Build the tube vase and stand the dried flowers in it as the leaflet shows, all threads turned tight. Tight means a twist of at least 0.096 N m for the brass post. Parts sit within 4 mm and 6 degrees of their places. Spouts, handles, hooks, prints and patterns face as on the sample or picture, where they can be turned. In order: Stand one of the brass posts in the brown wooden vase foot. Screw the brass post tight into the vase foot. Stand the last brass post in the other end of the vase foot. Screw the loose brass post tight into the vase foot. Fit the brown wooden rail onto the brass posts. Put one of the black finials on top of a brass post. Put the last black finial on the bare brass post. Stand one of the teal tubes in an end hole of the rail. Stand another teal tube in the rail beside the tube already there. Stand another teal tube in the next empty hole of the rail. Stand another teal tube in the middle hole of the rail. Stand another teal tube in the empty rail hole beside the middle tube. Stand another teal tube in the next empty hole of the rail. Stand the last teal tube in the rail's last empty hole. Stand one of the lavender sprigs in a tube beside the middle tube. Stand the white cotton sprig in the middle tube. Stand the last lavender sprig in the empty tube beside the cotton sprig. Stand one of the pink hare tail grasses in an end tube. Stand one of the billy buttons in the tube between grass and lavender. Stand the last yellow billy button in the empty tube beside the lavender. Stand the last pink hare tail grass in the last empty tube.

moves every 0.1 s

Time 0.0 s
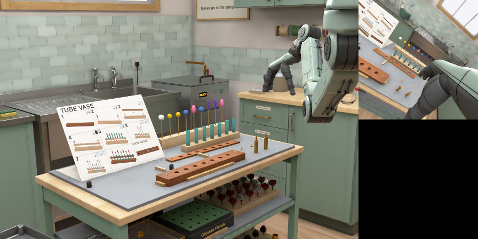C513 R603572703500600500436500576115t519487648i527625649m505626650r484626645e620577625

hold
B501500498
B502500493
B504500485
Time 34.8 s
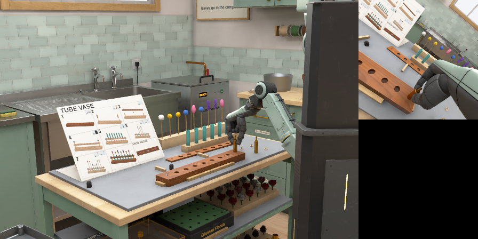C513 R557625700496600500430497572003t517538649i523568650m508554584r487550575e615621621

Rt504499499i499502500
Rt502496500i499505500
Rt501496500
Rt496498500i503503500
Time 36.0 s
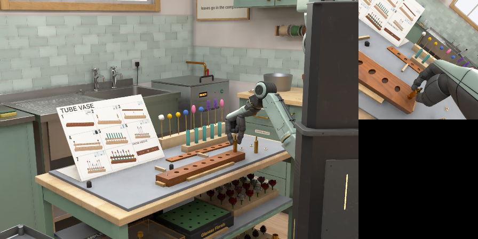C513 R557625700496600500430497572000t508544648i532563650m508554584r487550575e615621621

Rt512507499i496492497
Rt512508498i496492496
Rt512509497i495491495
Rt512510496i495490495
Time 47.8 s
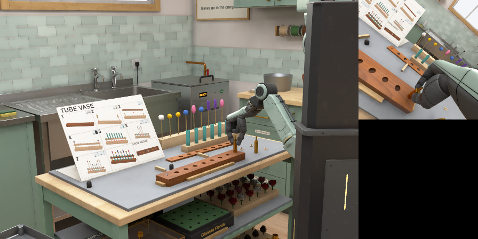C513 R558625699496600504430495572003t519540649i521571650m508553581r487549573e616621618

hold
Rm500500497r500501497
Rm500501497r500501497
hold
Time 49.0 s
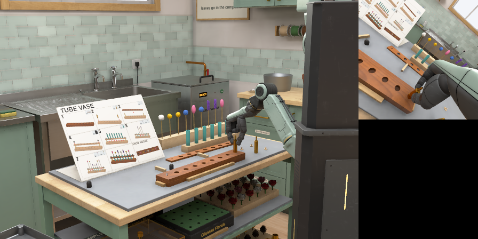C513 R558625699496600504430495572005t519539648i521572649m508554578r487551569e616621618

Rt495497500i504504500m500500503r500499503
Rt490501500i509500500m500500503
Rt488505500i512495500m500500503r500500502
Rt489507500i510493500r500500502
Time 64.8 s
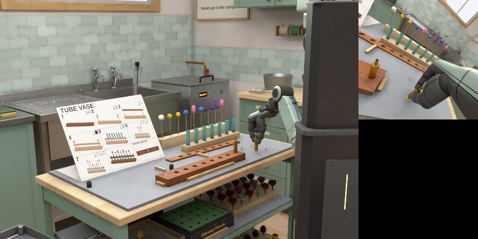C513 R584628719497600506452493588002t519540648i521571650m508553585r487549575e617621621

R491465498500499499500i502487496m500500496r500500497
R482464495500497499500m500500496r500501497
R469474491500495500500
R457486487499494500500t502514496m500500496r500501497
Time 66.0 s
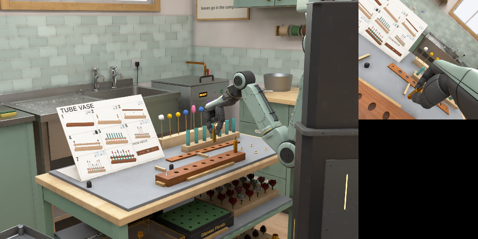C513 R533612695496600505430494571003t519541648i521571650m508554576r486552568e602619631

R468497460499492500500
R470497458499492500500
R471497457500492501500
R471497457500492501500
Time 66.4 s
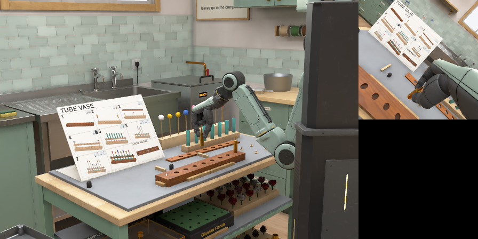C513 R519611676496600505421494562003t519541648i521571650m508554576r486552568e598618628

R471497457499492501500
R471497458499492500500
R470497458499492500500
R470497457499492501500
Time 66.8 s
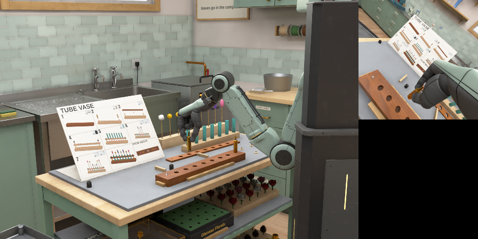C513 R507610659496600504415494553003t519541648i521571650m508554576r486552568e592617624

R471497457499492501500
R472497457499492500500
R471499458500492500500
R472503460500492501500
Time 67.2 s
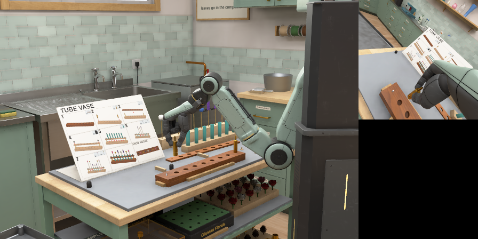C513 R493609640495600503410494542003t519541648i521571650m508554576r486552568e584615620

R478513468499494501500
R485522478499496501500
R493524489499497501500
R498522496
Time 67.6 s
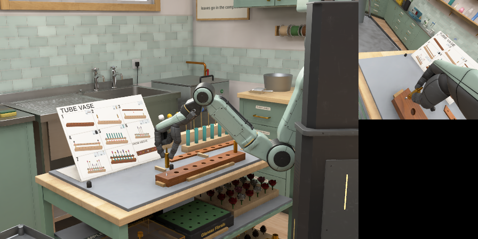C513 R486619629495600502407494536003t519541648i521571650m508554576r486552568e585616616

R500513500t503514496
R500504501
hold
hold
R501500500
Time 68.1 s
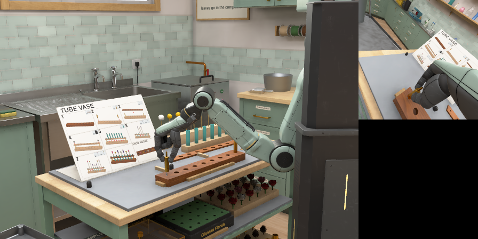C513 R485621629494600502407494536003t520541649i521571650m508554576r486552568e588617616

R500502501498500500500
R499504502497500501500
R498504502497500501500
R499504501
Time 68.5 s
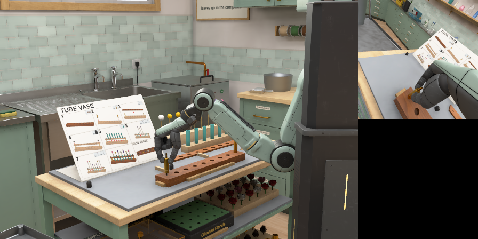C513 R485622630493600498407494536003t520541649i521571650m508554576r486552568e589617617

R500504501
R500505500
R500505500
hold
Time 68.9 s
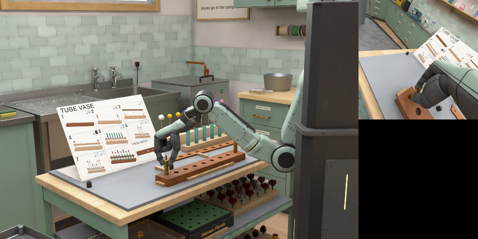C513 R485624630493600498407494536003t520540649i521570650m508554576r486552568e590617617

R500502500
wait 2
Rt501509497i501491497m500500501r500500501
Rt500497500i500503500m500500502r500499502
Rt499495500i501505500m500500503r500499503
Rt495497500i505503500m500500503r500499503
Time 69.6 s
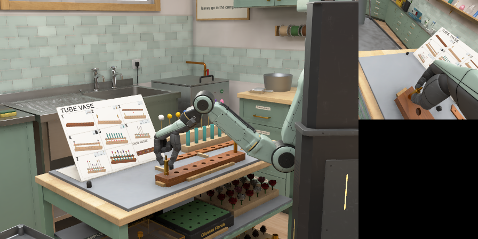C513 R485625630493600498407494536007t520538649i522573650m508554577r487551570e590617617

Rt490501500i510499500m500500503r500500503
Rt487506500i512495500m500500503
Rt490508500i509493500r500500502
Rt498509500i503492499m500500502
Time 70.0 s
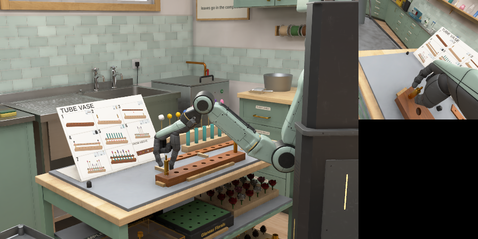C513 R485625630493600498407494536004t508539649i533571650m508554581r487551572e590617617

Rt506511499i496489498
Rt511513498i494487496r500500501
Rt512508499i495491497m500500501
R500500500i496492497
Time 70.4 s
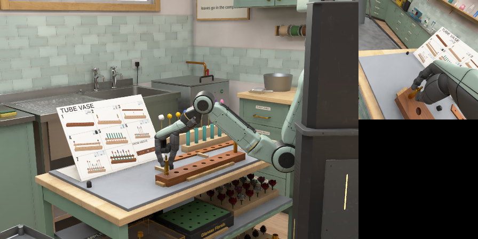C513 R485625630493600498407494536000t508546649i532564650m508554582r487550574e590617617

Rt512508498i495492496
Rt512509497
Rt513510497i495491496r500500501
Rt512512496i495490495
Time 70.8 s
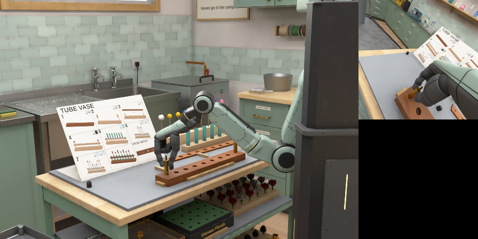C513 R485625630493600498407494536000t512542649i529568650m508554583r487551574e590617617

Rt512513496m500500501
Rt511514495i497488495
Ri499487496
Rt504500499i498501500
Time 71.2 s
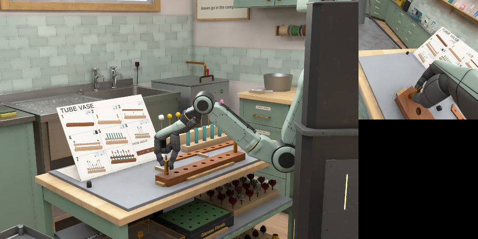C513 R485625630493600498407494536003t519540649i522570650m508554584r486551575e590617617

Rt503497499i499504500
Rt502496500i499505500
Rt498497500i502503500
Rt491500500i508500500
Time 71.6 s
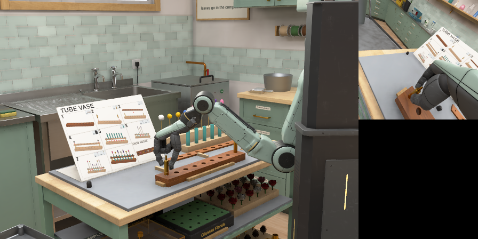C513 R485625630493600498407494536009t521536649i521575650m508554584r486551575e590617617

Rt486504500i512496500
Rt487507500i512493500
Rt494508500i506492500
Rt503511499i499490498
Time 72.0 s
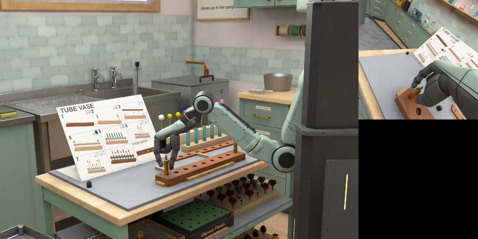C513 R485625630493600498407494536000t506542649i535568650m508554584r486551575e590617617

Rt509513498i494487496
Rt511512498i494488496
Rt512508499i496492497
Ri496492497
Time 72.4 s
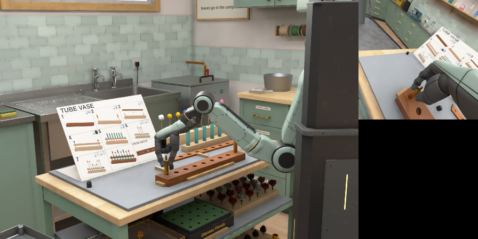C513 R485625630493600498407494536000t508545649i532565650m508554584r486551575e590617617

Rt513508498i496492496
Rt513509497i495491496
Rt513511496i495490495
Rt512512496i495489495
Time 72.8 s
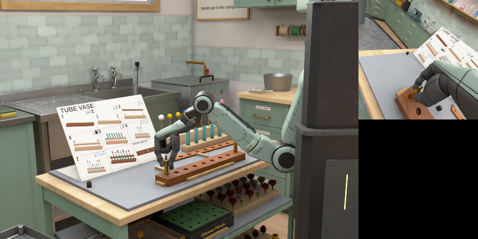C513 R485625630493600498407494536000t514542649i527568651m508554584r486551575e590617617

Rt511514495i496488495
hold
Rt508515495
Rt503498500i500503500
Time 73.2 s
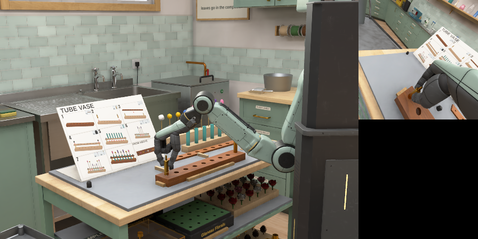C513 R485625630493600498407494536003t519540649i521570650m508554584r486551575e590617617

Rt502496500i499505500
Rt500496500i500505500
Rt494498500i505502500
Rt488503500i511498500
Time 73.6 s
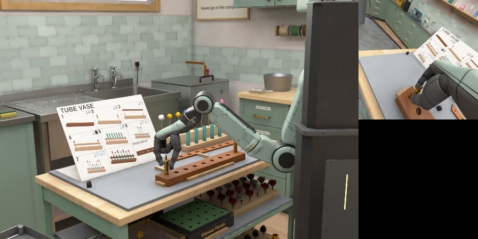C513 R485625630493600498407494536009t520536649i521574650m508554584r486551575e590617617

Rt486507500i513494500
Rt491508500i509493500
Rt499509499i501491499
Rt507512498i495488497
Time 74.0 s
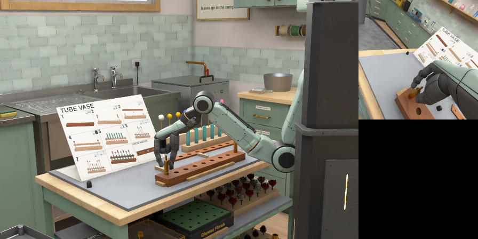C513 R485625630493600498407494536000t506544649i535567650m508554584r486551575e590617617

Rt511513498i494487496
Rt512508499i496492497
Ri496492497
Rt512508498
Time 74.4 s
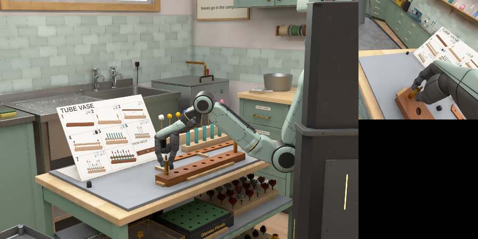C513 R485625630493600498407494536000t509545649i531565650m508554584r486551575e590617617

Rt512509497i495491496
Rt513510496
Rt513511496i495490495
Rt513513496i496489495
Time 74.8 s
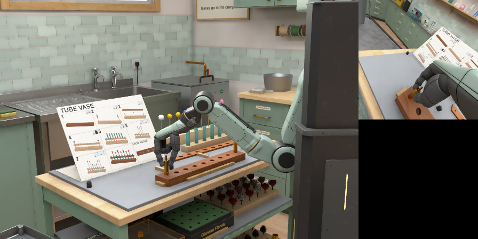C513 R485625630493600498407494536001t514541649i527568650m508554584r486551575e590617617

hold
Rt509515495
Rt503499499i498501500
Rt503496499i499504500
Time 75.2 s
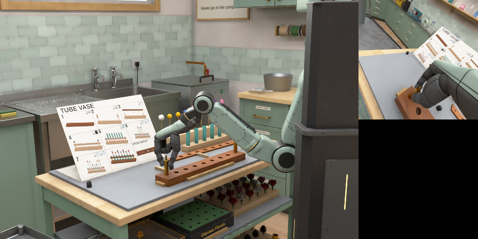C513 R485625630493600498407494536003t519540649i522570650m508554584r486551575e590617617

Rt502496500i499505500
Rt497498500i503503500
Rt490501500i508500500
Rt486505500i513495500
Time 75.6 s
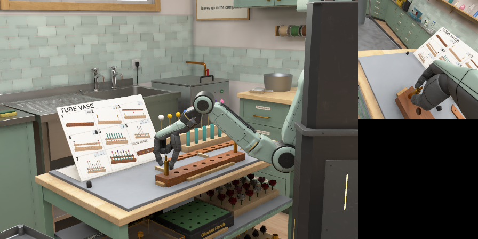C513 R485625630493600498407494536009t519536649i523575650m508554584r486551575e590617617

Rt487507500i511493500
Rt495508500i505492499
Rt504511499i497490498
Rt511513498i494487496
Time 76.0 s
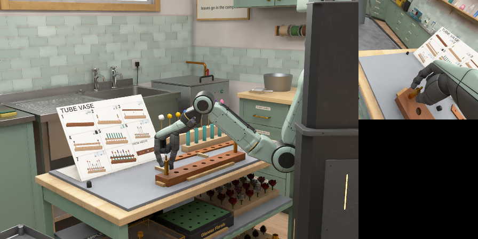C513 R485625630493600498407494536000t506544649i535567650m508554584r486551575e590617617

Rt513508499i495491497
Ri496492497
Ri496492497
Rt511509497i495492496
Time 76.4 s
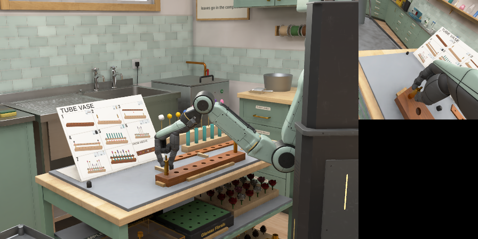C513 R485625630493600498407494536000t510544649i531565650m508554584r486551575e590617617

Rt512510497i495491496
R500501500t513511496i495490495
Rt513512496i496489495
hold
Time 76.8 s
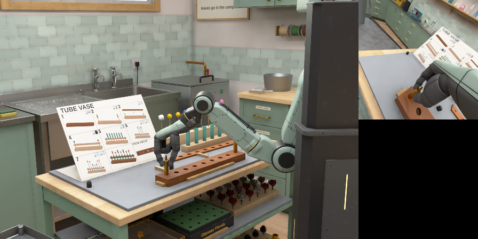C513 R485625630493600498407494536002t515541649i525569650m508554584r486551575e590617617

Rt510515496i498487496
Rt504500499i498501500
Rt503498499i499503500
Rt502496500i500505500
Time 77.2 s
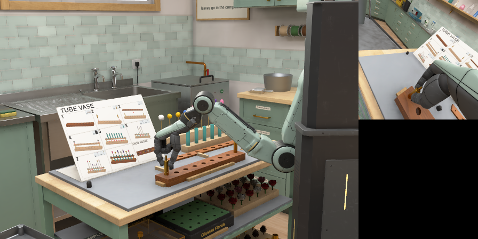C513 R485625630493600498407494536005t520539649i521572650m508554584r486551575e590617617

Rt499497500i501504500
Rt492499500i506501500
Rt487503500i511497500
Rt486507500i512493500
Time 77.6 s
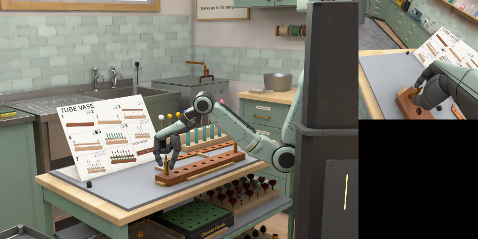C513 R485625630493600498407494536008t514537649i528574650m508554584r486551575e590617617

Rt492508500i508493500
Rt501510499i500491498
Rt509512498i495488496
Rt511513498i494487496
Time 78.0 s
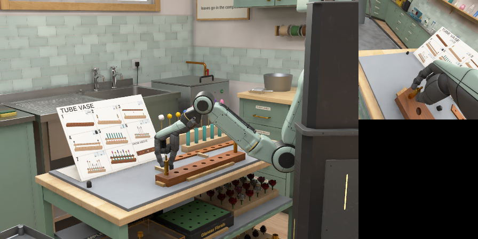C513 R485625630493600498407494536000t507545649i534565650m508554584r486551575e590617617

Rt512508499i496492497
Ri496492497
Rt512508498i495492496
Rt512509497i495491496
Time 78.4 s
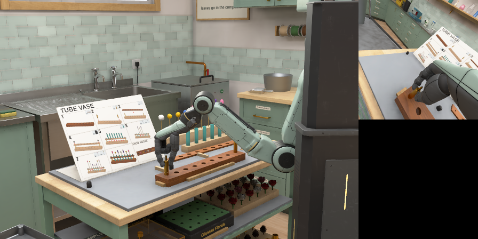C513 R485625630493600498407494536000t510544649i531566650m508554584r486551575e590617617

Rt513510496i495490495
Rt513512496i496489496
Ri496489496
Rt511515496
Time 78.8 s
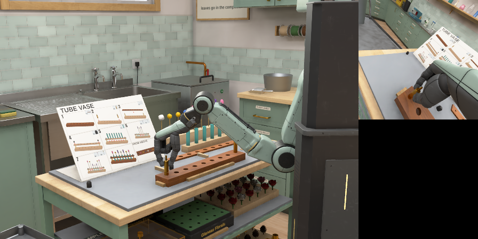C513 R485625630493600498407494536002t516540649i524569650m508554584r486551575e590617617

Rt509515495
Rt503499499i499502500
Rt502496499i499505500
Rt501496500
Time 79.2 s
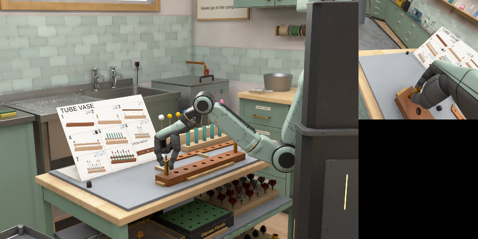C513 R485625630493600498407494536005t520539649i521571650m508554584r486551575e590617617

Rt495498500i504503500
Rt489502500i510499500
Rt485506500i513495500
Rt489508500i510493500
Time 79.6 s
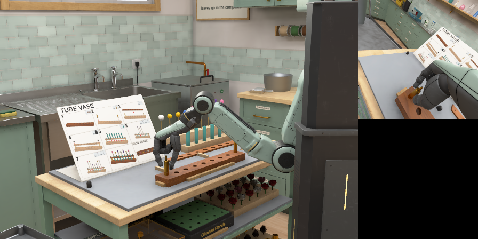C513 R485625630493600498407494536006t511538649i531573651m508554584r486551575e590617617

Rt497509500i503492499
Rt507511499i497489497
Rt511513498i494487496
Rt512508499i495491497
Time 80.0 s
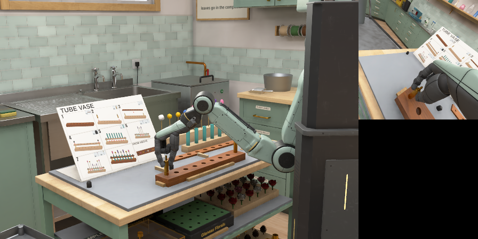C513 R485625630493600498407494536000t508546649i533564650m508554584r486551575e590617617

hold
Rt512508498i496492496
Rt512509497i495492496
Rt513510497i495491496
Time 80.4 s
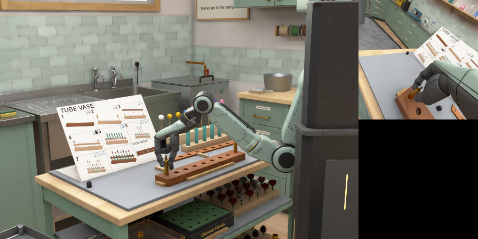C513 R485625630493600498407494536000t510544649i530566650m508554584r486551575e590617617

Rt513511496i496490496
Rt512513496i496489496
Rt512514495
hold
